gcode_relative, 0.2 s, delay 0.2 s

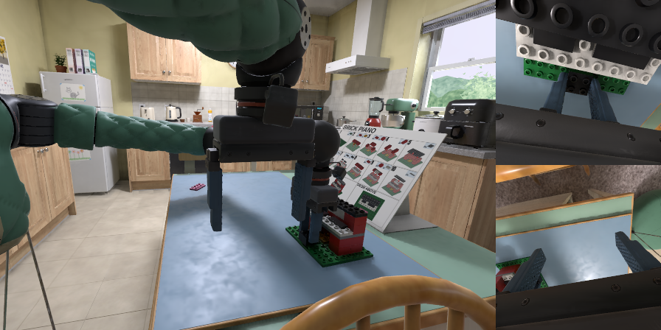R 746 -72 181, 0 0 -100, -91 -42 0, 100. L 846 158 41, 0 0 -100, 44 -90 0, 31. Camera 761 -355 309, -11 97 -22, 99 12 3

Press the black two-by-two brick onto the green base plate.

T1 G91 G1 X-0.4 Y-0.6 Z0.4
T2 G91 G1 X-0.7 Y-0.8 Z-5.4 A0.0 B0.0 C0.0 S0.0
